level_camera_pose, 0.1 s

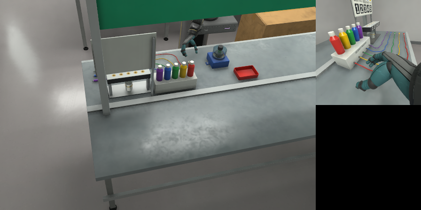R 244 1158 1493, 32 67 -68, -94 12 -32, 57, tips 13 4 104, 20 74 105, 6 74 105. Base. Camera 1249, 3 74 67, 100 -3 0
R561790623532567432406512468057t500500500i500500500m500500500 B500500500

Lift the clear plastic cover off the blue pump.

R564780622535567435407531481058t500499500
